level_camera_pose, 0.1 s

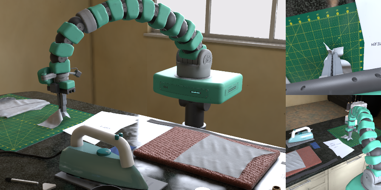R -329 507 1527, 1 100 0, 85 0 -53, 2. Camera 556, 0 28 96, 100 0 0
R418627632501600500585500447002

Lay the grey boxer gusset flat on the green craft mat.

R418632633501600501585500447000
